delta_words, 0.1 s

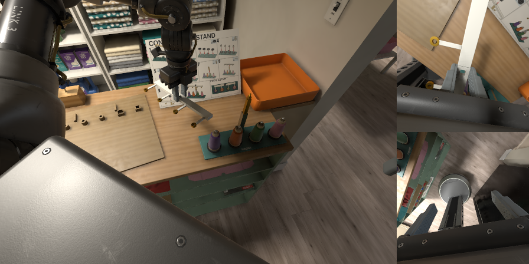R 346 256 90, 0 100 0, 87 0 -49, 110. L -64 445 476, -5 100 0, 72 4 69, 23. Base. Head 29 54. Camera 1524, 0 81 58, 100 0 0

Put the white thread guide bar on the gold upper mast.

R right 0 tipaway 0 L right 69 up 24 away 7 tipaway 1 ccw 18 tipleft 2 close 23 B500500500
